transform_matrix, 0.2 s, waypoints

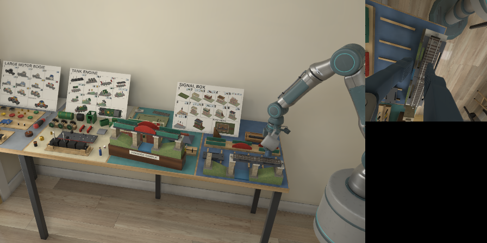R 381 280 157, -6 3 -100, -93 37 6, 30. Base. Camera -775 1023 1102, 83 -21 -52, -22 -98 5
matrix: -0.371 -0.927 -0.058 0.381 -0.929 0.370 0.028 0.280 -0.004 0.064 -0.998 0.157; gripper: 0.030
base: 0.000 0.000 0.000

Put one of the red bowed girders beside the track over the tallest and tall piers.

matrix: -0.371 -0.928 -0.043 0.429 -0.929 0.370 0.020 0.285 -0.002 0.048 -0.999 0.144; gripper: 0.026
